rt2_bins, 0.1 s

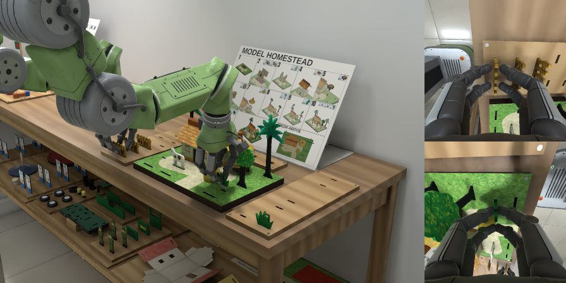R 453 -103 49, 20 20 -96, -98 0 -20, 0, tips 19 -6 146, 18 8 146, -18 5 145, -18 -4 145. L 413 254 27, 7 0 -100, 100 0 7, 12, tips 18 14 147, 18 -14 147, -18 -14 147, -18 14 147. Base. Camera -289 -874 535, 64 68 -35, 73 -69 0

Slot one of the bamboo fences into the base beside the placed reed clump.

0 128 128 127 126 130 128 255 128 128 128 128 128 128 128 128 128 128 128 128 128 128 128 128 128 128 231 128 128 128 128 128 128 128 128 128 128 128 128 128 128 128
